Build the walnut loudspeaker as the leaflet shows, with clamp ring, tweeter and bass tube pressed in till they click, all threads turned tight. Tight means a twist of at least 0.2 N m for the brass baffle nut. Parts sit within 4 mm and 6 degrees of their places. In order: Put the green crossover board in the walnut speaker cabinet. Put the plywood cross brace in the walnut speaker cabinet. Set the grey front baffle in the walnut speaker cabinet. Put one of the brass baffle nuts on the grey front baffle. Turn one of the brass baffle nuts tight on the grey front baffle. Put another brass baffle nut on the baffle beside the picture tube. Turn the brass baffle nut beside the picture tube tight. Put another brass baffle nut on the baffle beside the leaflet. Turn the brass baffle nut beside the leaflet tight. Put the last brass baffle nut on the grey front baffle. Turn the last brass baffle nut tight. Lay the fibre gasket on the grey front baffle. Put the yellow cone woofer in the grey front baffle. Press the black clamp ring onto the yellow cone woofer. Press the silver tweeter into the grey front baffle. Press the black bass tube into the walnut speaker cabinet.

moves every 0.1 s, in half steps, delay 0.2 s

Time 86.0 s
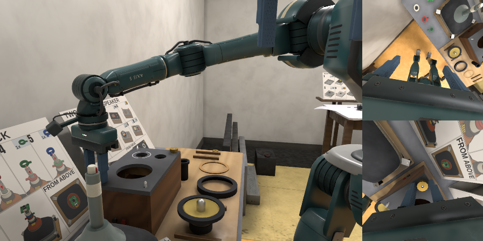C513 R447570394499600501416498555033e505499439 L529496320500600500463500593110e579459266

R497500499500398500500
R500500500500390500500
R500500500500390500500
R500500500500390500500
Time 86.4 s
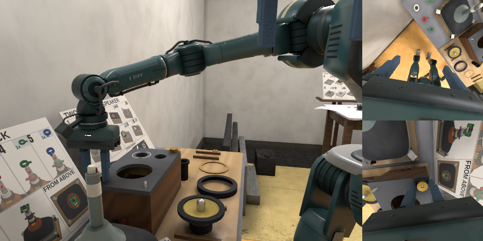C513 R446570394499600501400499493033e504499439 L529496320500600500463500593110e579459266

R500500500500388500500
R500500500501388502500
R500500500501388502500
R500500500500390500500
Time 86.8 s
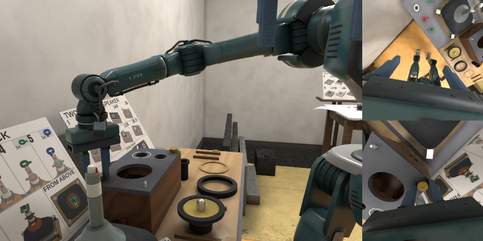C513 R446570394499600501439500421033e504499439 L529496320500600500463500593110e579459266

R500500500500388500500
R500500500501388502500
R500500500501390502500
R500500500502388499500
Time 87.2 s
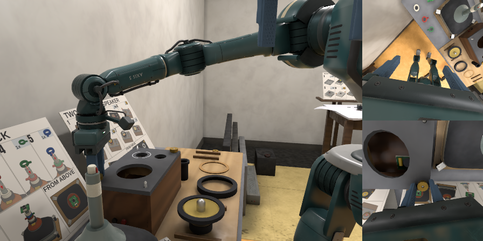C513 R446570394499600501519501402033e504498439 L529496320500600500463500593110e579459266

R500500500502388499500
R500500500500388500500
R500500500500390500500
R500500500500388500500
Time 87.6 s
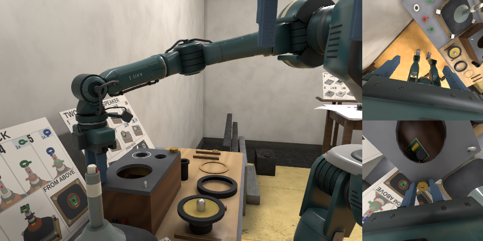C513 R446569394499600501586501450033e504498439 L529496320500600500463500593110e579459266

R500500500500388500500
R500500500500388500500e500494500
R500500500500388500500
R500500500500388500500
